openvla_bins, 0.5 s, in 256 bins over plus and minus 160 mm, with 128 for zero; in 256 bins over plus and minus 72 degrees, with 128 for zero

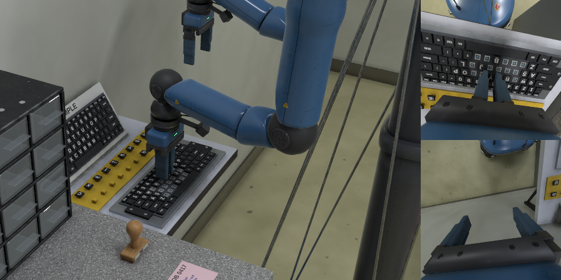R -36 -241 1940, -5 85 52, -42 45 -79, 94. L -107 72 1642, -5 85 52, -42 45 -79, 16. Base. Camera 952, 5 -85 -52

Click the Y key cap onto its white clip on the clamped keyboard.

128 128 128 128 128 128 255 128 130 129 128 128 128 84 128 128 128
